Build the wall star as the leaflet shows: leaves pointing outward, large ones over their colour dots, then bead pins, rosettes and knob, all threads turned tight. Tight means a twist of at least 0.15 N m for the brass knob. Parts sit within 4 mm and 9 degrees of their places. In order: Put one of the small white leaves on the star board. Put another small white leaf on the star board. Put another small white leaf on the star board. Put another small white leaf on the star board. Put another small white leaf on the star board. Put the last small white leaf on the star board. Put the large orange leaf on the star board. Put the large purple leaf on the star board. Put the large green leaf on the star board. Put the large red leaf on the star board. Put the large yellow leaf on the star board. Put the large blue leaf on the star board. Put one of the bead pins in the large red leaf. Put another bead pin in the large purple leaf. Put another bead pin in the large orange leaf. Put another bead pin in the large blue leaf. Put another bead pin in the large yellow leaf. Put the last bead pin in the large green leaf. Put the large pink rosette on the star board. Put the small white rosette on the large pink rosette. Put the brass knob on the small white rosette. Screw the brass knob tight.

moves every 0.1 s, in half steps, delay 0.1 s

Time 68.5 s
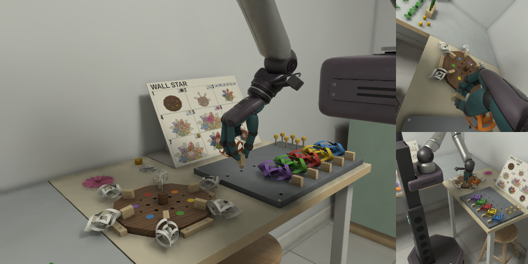C514 R518557431501600500403501477007t516536624i524558625m507557625r490542556l478541551e512437397

R324498498501582502500e496466395
R328502497501580502500e496478403
R351520497501570502500e489504422
R380540496501556502500e479530444
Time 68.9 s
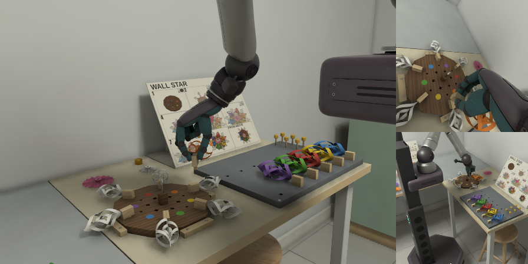C514 R494558431501600500401501514007t516536624i524558625m507557625r490543556l478541551e511433385

R424566498501536502500e467562466
R458582498501520502500e461580482
R485576500
R496556501
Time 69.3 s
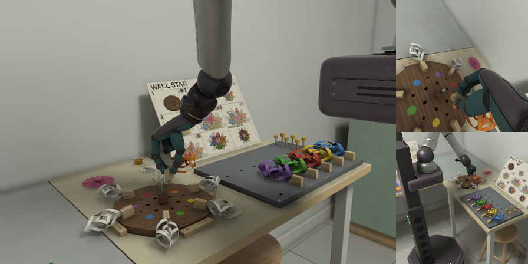C514 R481567431500600499406500534007t516536624i524558625m507557625r490543556l478541551e508439378

R502530499
hold
hold
hold
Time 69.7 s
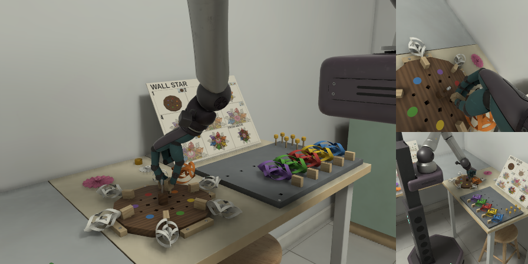C514 R481572431500600500406500534007t516536624i524558625m507557625r490543556l478541551e505446378

R502500501
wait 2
R502498501500498500500
R502498501500496500500
R502498501500494500500
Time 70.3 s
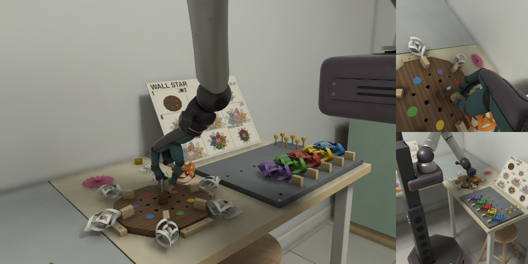C514 R481573431500600500406500534007t516536624i524558625m507557625r490543556l478541551e505447379

R503498503500492500500
hold
hold
hold
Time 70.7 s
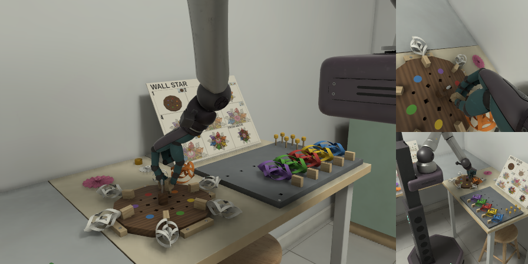C514 R481573431500600500405500531007t516536624i524558625m507557625r490543556l478541551e505447380

R502500499
R502502499
R502506499
R502512499
R502518499
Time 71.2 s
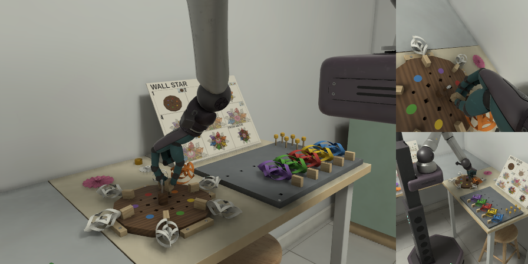C514 R481573431500600500405500530007t516536624i524558625m507557625r490543556l478541551e505447380

R504522499
R504522499
R504518499
hold
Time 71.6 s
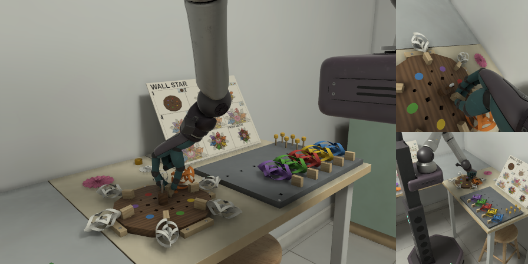C514 R481577431500600500405500530007t516536624i524558625m507557625r490543556l478541551e504450380

hold
hold
Rt501510497i499495499m499494498
Rt500503499i500498499m500498499
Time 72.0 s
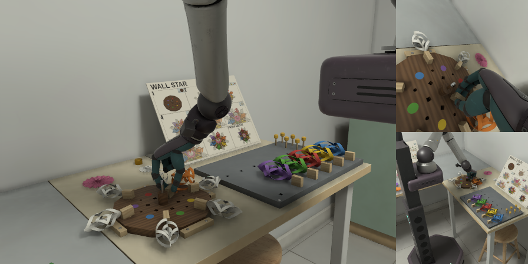C514 R481577431500600500405500530007t516536624i524559625m507557625r490543556l478541551e503451381

Rt500499500i500501500m500501500
R502498501t500497500i500503500m500503500
R502490501t500496500i500505500m500505500
R502474501t499493500i500507500m500509500r500498504l500499503
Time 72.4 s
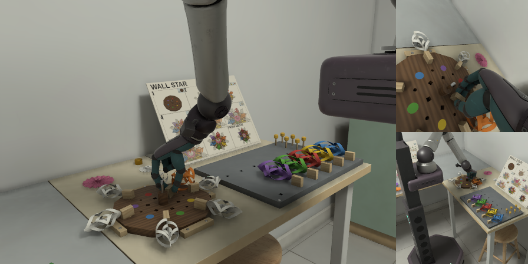C514 R481578431500600500405500530012t516533624i524561625m507559625r490543556l478541551e503451381

R504446499t499495500i500505500m500506500e515452487
R508420500500498500500r500498507l501498506e524432489
R532416503500490500500r500500504l501499503e529428500
R561426509500478500500r500500502e527438519
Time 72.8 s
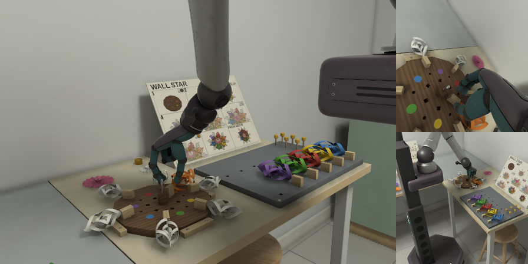C514 R482570431500600500405500530024t515528624i524566625m507566625r490541561l478540555e505446380

R603452515500464500500r500500502l500500502e518468547
R635474518500452500500l500500503e511496570
R659490521500446500500m499500500r500500502l500500502e506520588
R670496522498442501500r500500502l500500502e506536603
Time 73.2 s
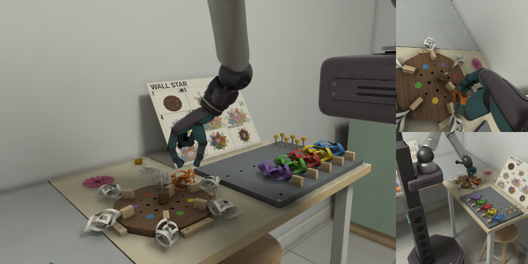C514 R496562434500600501401500512024t515527624i524566625m507566625r490541564l478539558e508439384

R673498521498440501500l501500501e510546610
R673500521498438501500e513554613
R675500521498438501500r500499501
R676500522498438499500
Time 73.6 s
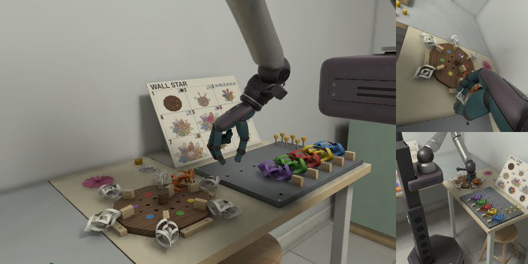C514 R522562437500600501402500480024t515527624i524566625m506566625r490541566l479539559e510444400

R676500522498438499500
R671504522498440499500e541570609
R654518519498446501500e539576597
R630532515498454501500
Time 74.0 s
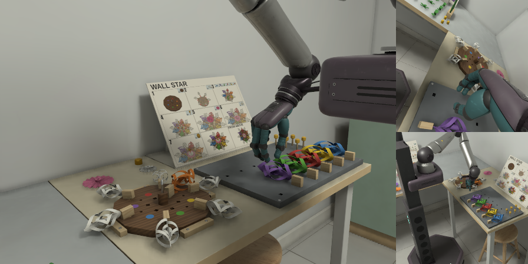C514 R548562441500600500413500450024t515527624i524566625m506566625r490540566l479539559e514453417

R591538510498468501500
R556536506499480498500
R528524502
hold
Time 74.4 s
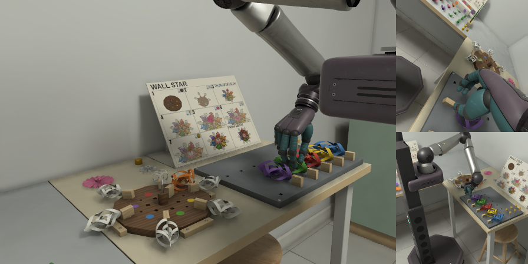C514 R562567442500600500423500436024t515527624i524566625m506566625r490540566l479539559e520464428

hold
R502502499500500500500
hold
hold
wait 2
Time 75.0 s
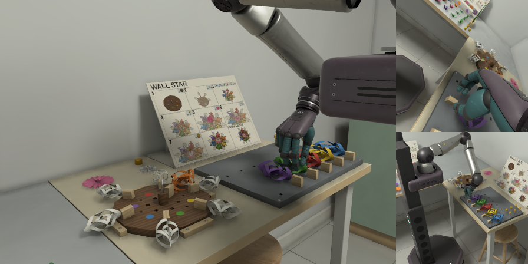C514 R563569442500600500424500435024t515527624i524566625m506566625r490540566l479539559e520466429

R502502499
R502506499
R502518499
R502530499t500505500i500496500m500495500
R502540499
R502542499i500496500m500495500
